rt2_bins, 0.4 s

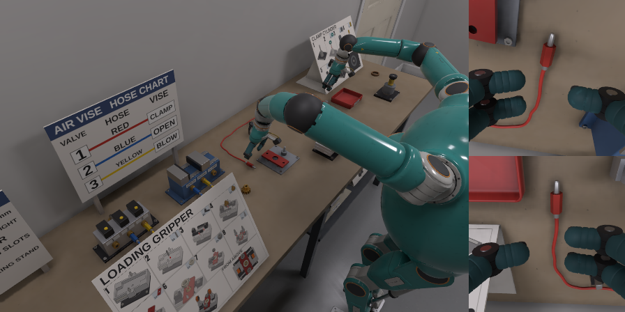R 565 -421 98, 18 -5 -98, 2 100 -5, 26, tips 0 -22 129, 12 21 130, -12 21 130. L 585 178 82, 23 -2 -97, -10 99 -4, 32, tips 0 25 129, 12 -24 131, -12 -24 131. Base. Camera 71 923 884, 47 -57 -67, -78 -63 -1

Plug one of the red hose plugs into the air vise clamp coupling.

0 135 133 89 136 155 125 202 128 128 128 128 128 128 128 128 128 138 127 102 130 157 150 190 128 128 128 128 128 128 128 128 128 128 128 128
